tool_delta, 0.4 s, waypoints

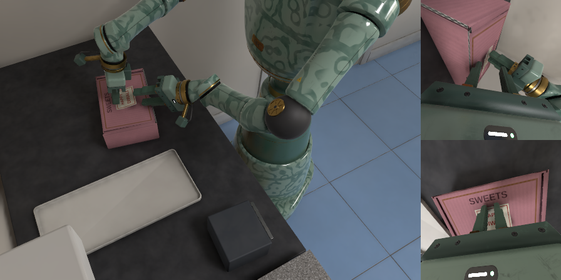R -275 797 734, -16 99 -5, -28 0 96, 15. L -192 778 718, -93 31 17, -33 -94 -11, 40. Base. Camera 880, 0 81 59, 100 0 0

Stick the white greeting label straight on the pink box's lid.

R477500491500500500500 L550518435500500500500 B500500500
